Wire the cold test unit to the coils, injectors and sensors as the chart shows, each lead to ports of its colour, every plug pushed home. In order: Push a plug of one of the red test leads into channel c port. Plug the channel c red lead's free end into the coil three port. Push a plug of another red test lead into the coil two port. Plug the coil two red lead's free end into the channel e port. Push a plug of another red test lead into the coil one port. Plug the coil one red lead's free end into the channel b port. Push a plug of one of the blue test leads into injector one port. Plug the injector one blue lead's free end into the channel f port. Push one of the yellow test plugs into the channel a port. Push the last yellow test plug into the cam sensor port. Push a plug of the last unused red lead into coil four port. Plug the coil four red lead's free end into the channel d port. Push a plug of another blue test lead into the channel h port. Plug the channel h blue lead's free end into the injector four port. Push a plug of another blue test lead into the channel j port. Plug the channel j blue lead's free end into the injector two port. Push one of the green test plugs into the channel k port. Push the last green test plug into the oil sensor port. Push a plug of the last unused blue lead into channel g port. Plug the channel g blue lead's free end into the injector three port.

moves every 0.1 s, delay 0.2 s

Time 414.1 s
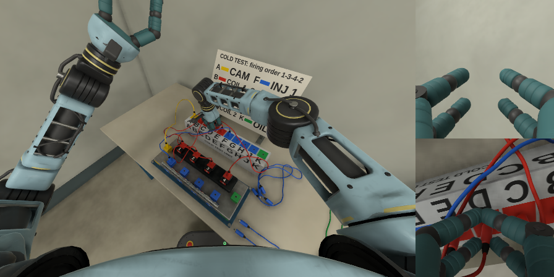C552 R504627373516598513439500579000t519493628i519502627m481512631r481490630e545557309 L469510348566440546560578517030t519523631i519476631m481476631r481523631e391585274 E498552

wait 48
R501500499
R500500499
hold
hold
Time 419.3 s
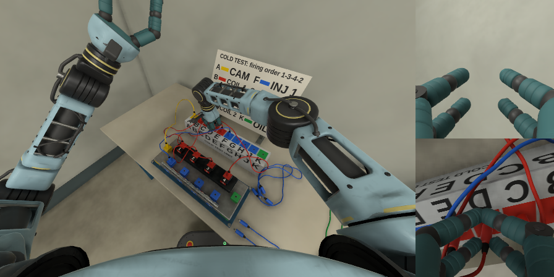C552 R504627373517598513439500580000t519493628i519502627m481512631r481490630e544558309 L469510348566440546560578517030t519523631i519476631m481476631r481523631e391585274 E498552

hold
R501503499
R501506499
R501509499
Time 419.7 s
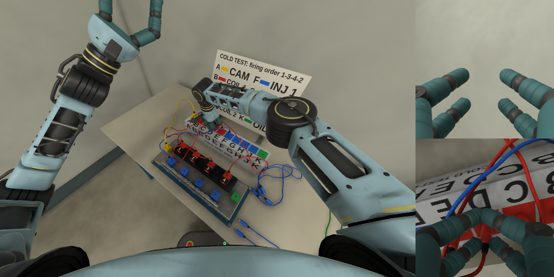C552 R504627373517598513439500580000t519493628i519502627m481512630r481490630e544558309 L469510348566440546560578517030t519523631i519476631m481476631r481523631e391585275 E498552

R501512499
hold
hold
hold
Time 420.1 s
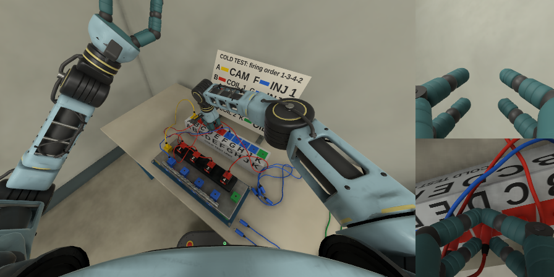C552 R504629374517598514439499580000t519493628i519502627m481512630r481489630e543559310 L469510348566440546560578518030t519523631i519476631m481476631r481523631e391585275 E498552

hold
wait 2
R503500499
R503494499
R503493499
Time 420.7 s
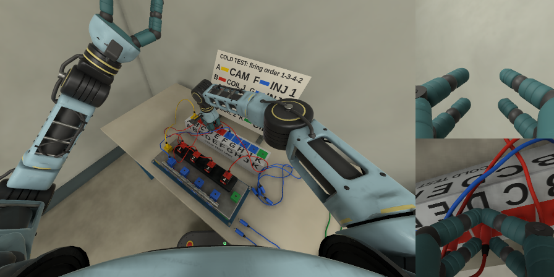C552 R504628374517598514439499579000t519493628i519502627m481512630r481490630e543559310 L469510349566440546560578518030t519523631i519476631m481476631r481523631e391585276 E498552

hold
hold
R501495498
Rt500520488i500471478m500468477r500530478
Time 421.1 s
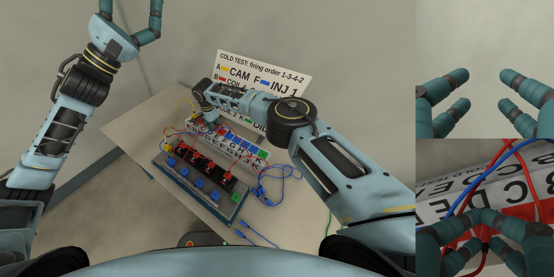C552 R504627373516598513439500579000t519493628i519502627m481507629r481495628e544557309 L469510348566440546560578517030t519523631i519476631m481476631r481523631e391585274 E498552

Rt500519489i500473480m500470479r500523484
Rt500516492i500477485m500475484r500518489
Rt500499503i500503504m500505502r500494506
hold
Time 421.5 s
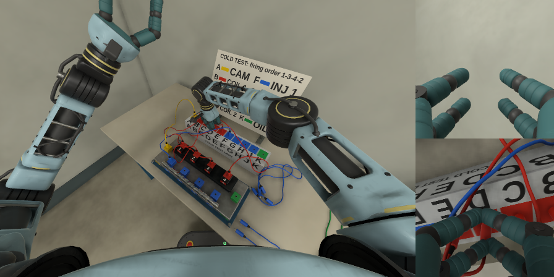C552 R504626373516598513439500579000t519493628i519503627m481508629r481499626e544557309 L469510348566440546560578517030t519523631i519476631m481476631r481523631e391585275 E498552

Rt500489502i500516503m500511501r500483504
Rt500489500i500515501m500511501r500479503
Rm500510500r500480501
Rm500505500r500492500
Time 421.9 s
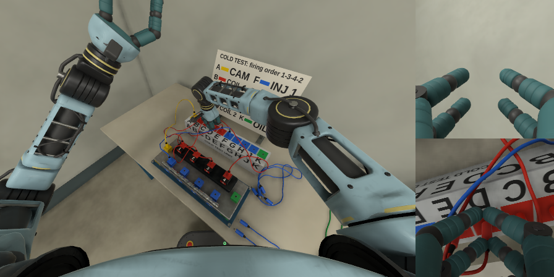C552 R504626373516598513439500579008t519487631i519511631m481514631r481489631e544558309 L469510348566440546560578517030t519523631i519476631m481476631r481523631e391585275 E498552

Rm500501500r500498500
Rr500501500
Rr500502500
hold
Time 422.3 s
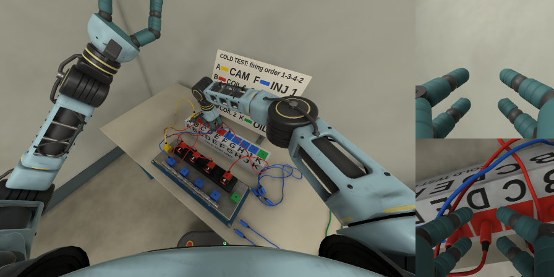C552 R504627373516598513439500579023t519480631i519520631m481520631r481478631e544557309 L469510348566440546560578517030t519523631i519476631m481476631r481523631e391585274 E498552

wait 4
R502501498
R502502499
hold
hold
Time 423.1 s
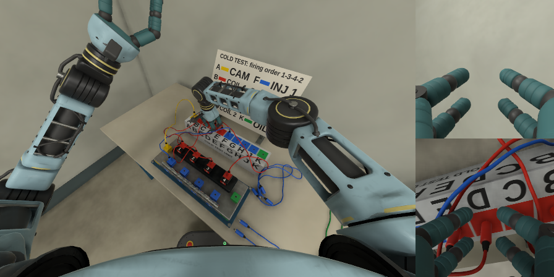C552 R504627373516598513439500579023t519480631i519520631m481520631r481480631e544558309 L469510348566440546560578517030t519523631i519476631m481476631r481523631e391585274 E498552

hold
R502502498r500501500
R503504499
R503504499
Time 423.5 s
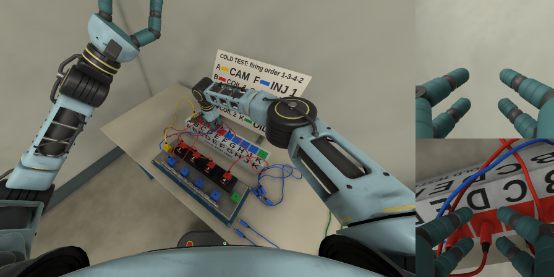C552 R504628373517598513439500580023t519480631i519520631m481520631r481480631e544558309 L469510348566440546560578517030t519523631i519476631m481476631r481523631e391585274 E498552

hold
hold
hold
Rt500505500i500494500m500495500r500505500
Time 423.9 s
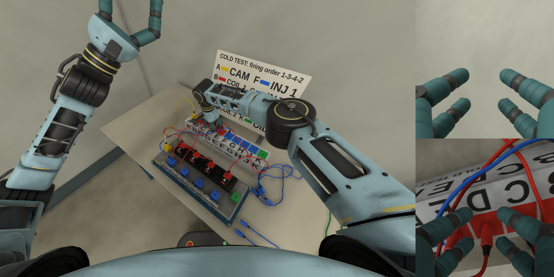C552 R504628373517598513439500580023t519480631i519520631m481520631r481480631e544559309 L469510348566440546560578517030t519523631i519476631m481476631r481523631e391585274 E498552

hold
Ri500494500m500495500
Rt500505500i500494500m500495500r500505500
Ri500494500m500499500r500505500
Rt500505500i500494500
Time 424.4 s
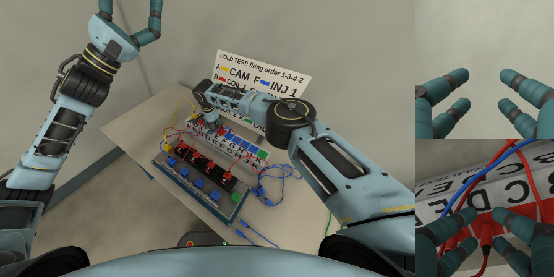C552 R504628373517598513439500579011t519486631i519514631m481516631r481485631e544559309 L469510348566440546560578517030t519523631i519476631m481476631r481523631e391585274 E498552

Rt500505500i500494500m500501500r500505500
R501500498t500505500i500494500r500499500
R500500498t500505500i500494500r500499500
Rt500505500i500494500
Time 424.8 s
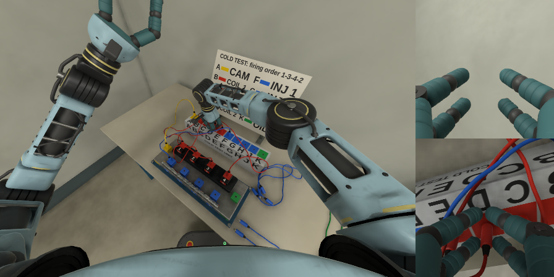C552 R504628373516598513439500579000t519492631i519507632m481516631r481488632e544559309 L469510348566440546560578517030t519523631i519476631m481476631r481523631e391585274 E498552

Rt500506500i500494499
Rt500507500
R501499498t500508496i500486493m500489496r500511496
Rt500520488i500468480m500471486r500529485
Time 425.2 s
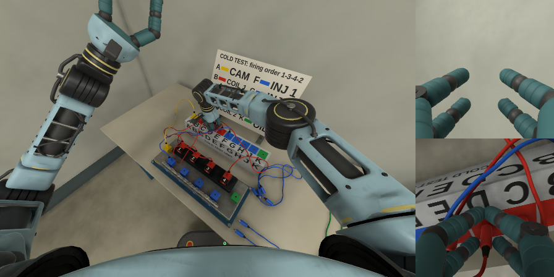C552 R504629373516598513439500579000t519495633i519507633m481516631r481487631e544559309 L469510348566440546560578517030t519523631i519476631m481476631r481523631e391585274 E498552

Rt500529479i500456464m500459472r500541471
Rt500531477i500455459m500457468r500542467
R501501498t500530478
R501504498
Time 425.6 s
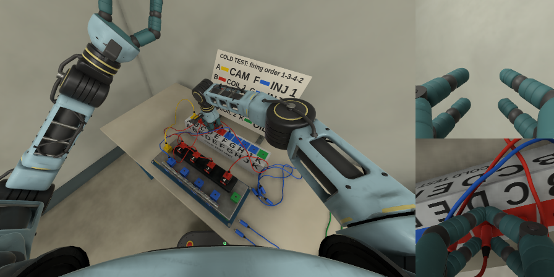C552 R504629373516598513439500579000t519497631i519505633m481513631r481490631e544559309 L469510348566440546560578517030t519523631i519476631m481476631r481523631e391585274 E498552

R501506498t500529479
R502509499
R502509499
hold
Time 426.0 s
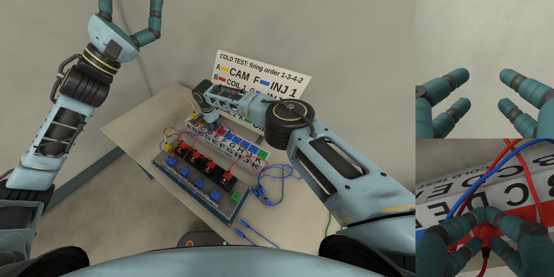C552 R504629374517598514439499579000t519497631i519505633m481513631r481490631e543559309 L469510348566440546560578518030t519523631i519476631m481476631r481523631e391585275 E498552

R502508499
hold
hold
R502501499
R502496499
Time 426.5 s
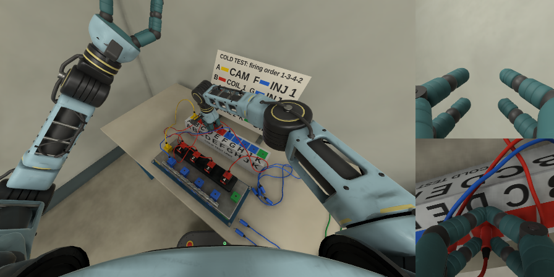C552 R504629374517598514439499579000t519497631i519505633m481513631r481490630e543560309 L469510349566440546560578518030t519523631i519476631m481476631r481523631e391585276 E498552

R502495499
hold
hold
hold
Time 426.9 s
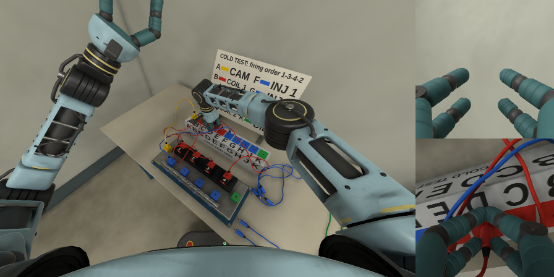C552 R504629373517598513439500579000t519497631i519505633m481513631r481490631e544559308 L469510348566440546560578517030t519523631i519476631m481476631r481523631e391585274 E498552

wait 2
Rt500525482i500459465m500462473r500537472
R502497498t500509493i500478484m500478488r500520488
Rt500488499i500506496m500501498r500496498
Rt500481500i500518498m500510500r500487500
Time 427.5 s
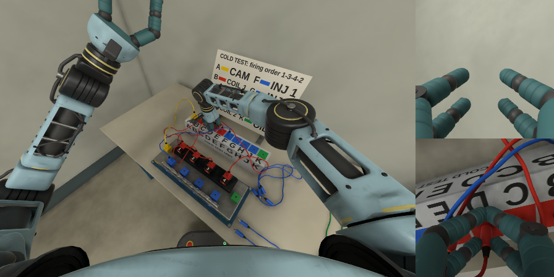C552 R504629373516598512439500580000t519496631i519505632m481513631r481490631e544559308 L469510348566440546560578517030t519523631i519476631m481476631r481523631e391585274 E498552

Ri500518500m500511500r500486500
Rm500511501r500487501
Rm500504501r500494501
hold
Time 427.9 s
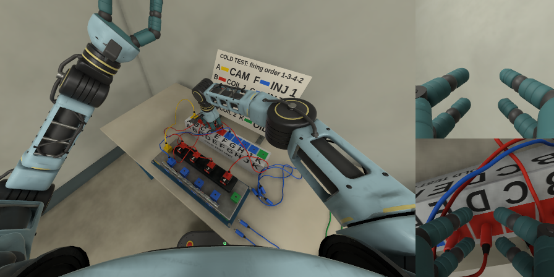C552 R504628373516598513439500579026t519478631i519521631m481523631r481477631e544559309 L469510348566440546560578517030t519523631i519476631m481476631r481523631e391585274 E498552

R499495495m500499500
R495485489e504489502
R491473480m500499500e511479503
R486462472r500501500
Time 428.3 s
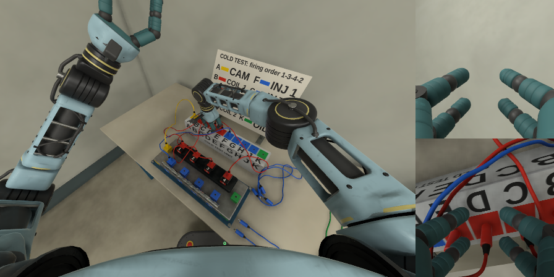C552 R503627372516598513439500579030t519477631i519523631m481524631r481475631e545557309 L469510348566440546560578517030t519523631i519476631m481476631r481523631e391585274 E498552

R484454467
R483449465
R488450467500503500500r500501500
R496456472500506501500
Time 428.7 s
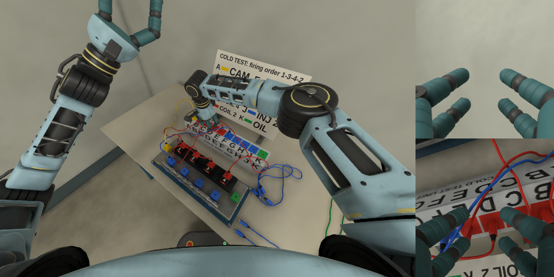C552 R498613363516598514439499579030t519477631i519523631m481523631r481476631e550548310 L469510348566440546560578517030t519523631i519476631m481476631r481523631e391585274 E498552

R508467478501511502500
R521479483503516503500e528484498
R530488487504520503500
R536493489505522504500
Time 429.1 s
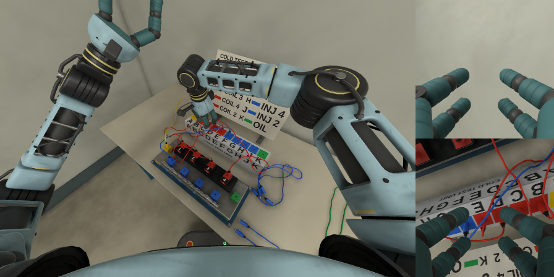C552 R500600355516598515450495587030t519477631i519523631m481523631r481477631e557541309 L469510348566440546560578517030t519523631i519476631m481476631r481523631e391585274 E498552

R538496489504523504500
R539498490505524505500
R540499490505524505500
R540499490505524505500
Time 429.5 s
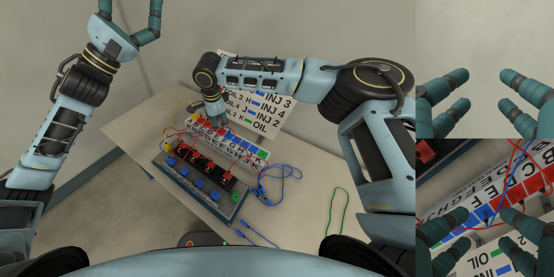C552 R510599352515597517472488595030t519477631i519523631m481523631r481477631e570538308 L469510348566440546559578517030t519523631i519476631m481476631r481523631e391585274 E498552

R540499490504524504500e537497487
R540499490504524504500
R540501490505524505500
R540503490505524505500
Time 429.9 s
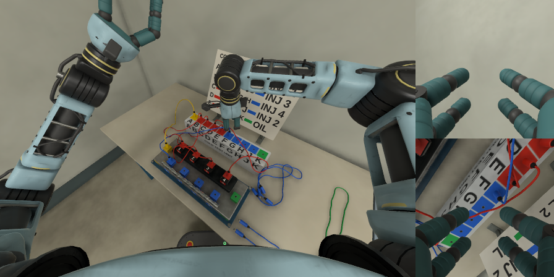C552 R523598349514597519500481598030t519477631i519523631m481523631r481477631e583537303 L469510348566440546559579517030t519523631i519476631m481476631r481523631e390585274 E498552

R540507489505524505500
R540510490505523505500
R540513489505523506500
R540514489505523506500e531507476
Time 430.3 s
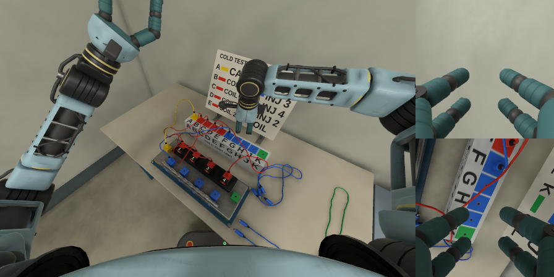C552 R538601346513597522531475592030t519477631i519523631m481523631r481477631e596539297 L469510348566440546559579517030t519523631i519476631m481476631r481523631e390585274 E498552

R541515489504523506500
R541515489504523506500
R541515489504523506500
R541515489505523506500
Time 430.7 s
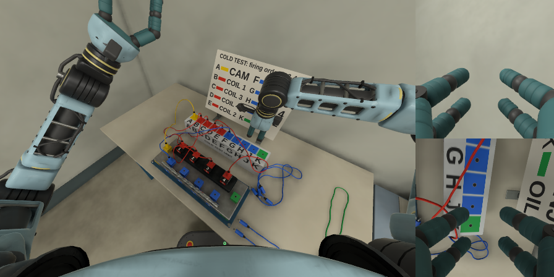C552 R550605343512597523553474580030t519477631i519523631m481523631r481477631e607542288 L469510348566440546559579517030t519523631i519476631m481476631r481523631e390585274 E498552

R541515489505524506500
R542515489505523506500
R542515488504523506500
R542516488504523507500
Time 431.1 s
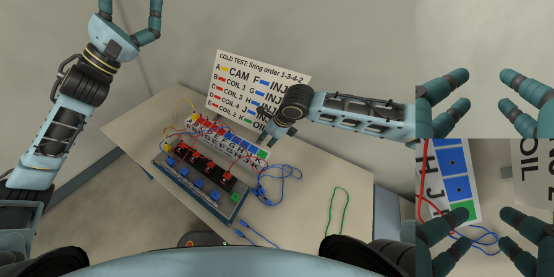C552 R564611339511596526575475561030t519477631i519523631m481523631r481477631e616547276 L469510348566440546559579517030t519523631i519476631m481476631r481523631e390585275 E498552

R542517488504523507500
R542519487505523507500
R542521487505523507500
R542525487505523507500
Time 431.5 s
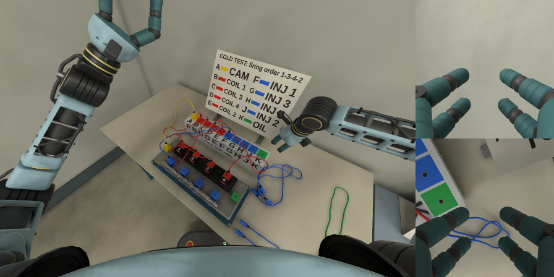C552 R578617336510596527590480538030t519477631i519523631m481523631r481477631e622551263 L469510348566440546559579517030t519523631i519476631m481476631r481523631e390585275 E498552

R542527487504523507500
R542530487504523507500
R543531486504523507500
R543531485505523507500
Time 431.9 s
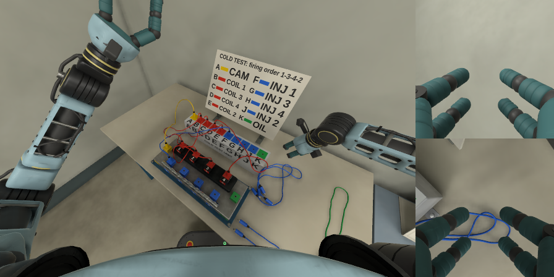C552 R592626332510595530598487511030t519477631i519523631m481523631r481477631e624554251 L469510348566440546559579517030t519523631i519476631m481476631r481523631e390585275 E498552

R541531486505522507500
R538532486504520507500
R531531489503517506500
R523529491503512504500
